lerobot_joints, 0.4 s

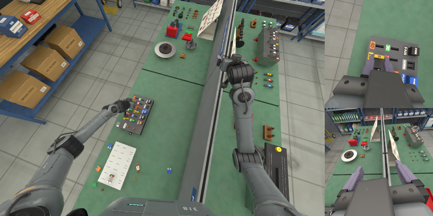R joints 25 21 -11 105 0 -70 21, 684 -314 512, 85 -19 -49, -16 -98 9, 94. L joints 31 32 -57 59 -18 -20 58, 603 270 88, 56 -15 -81, -26 -96 0, 28. Torso joints 717. Base. Camera 216 3 974, 36 2 -93, 6 -100 0
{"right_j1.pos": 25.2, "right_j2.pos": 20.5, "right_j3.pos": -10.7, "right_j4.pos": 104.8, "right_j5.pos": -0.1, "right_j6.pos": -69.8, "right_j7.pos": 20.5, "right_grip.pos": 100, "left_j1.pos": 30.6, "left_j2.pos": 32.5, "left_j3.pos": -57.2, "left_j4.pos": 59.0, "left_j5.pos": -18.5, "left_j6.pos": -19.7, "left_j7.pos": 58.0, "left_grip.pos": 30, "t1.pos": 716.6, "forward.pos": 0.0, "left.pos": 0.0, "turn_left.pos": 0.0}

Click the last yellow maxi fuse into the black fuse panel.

{"right_j1.pos": 25.2, "right_j2.pos": 20.5, "right_j3.pos": -10.7, "right_j4.pos": 104.8, "right_j5.pos": -0.1, "right_j6.pos": -69.8, "right_j7.pos": 20.5, "right_grip.pos": 100, "left_j1.pos": 30.7, "left_j2.pos": 31.9, "left_j3.pos": -57.4, "left_j4.pos": 57.7, "left_j5.pos": -18.1, "left_j6.pos": -19.0, "left_j7.pos": 57.5, "left_grip.pos": 0, "t1.pos": 716.5, "forward.pos": -0.1, "left.pos": 0.1, "turn_left.pos": 0.0}
